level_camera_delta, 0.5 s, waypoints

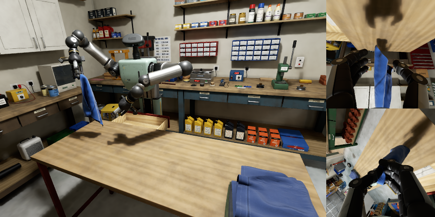R -552 182 1081, 18 87 -46, -33 50 80, 0, tips 0 -4 142, 23 5 144, 0 14 147, -23 6 145. L -330 431 1025, -69 68 25, -38 -5 -92, 59, tips 0 39 145, 23 -38 147, 0 -38 147, -23 -38 147. Base. Camera 1463, -2 37 93, 100 5 0

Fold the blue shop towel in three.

R502500503500466500499t500509496i500498499m500490496r500498499 L485494497503500507501t500500500i500500500m500500500r500500500 B500500500
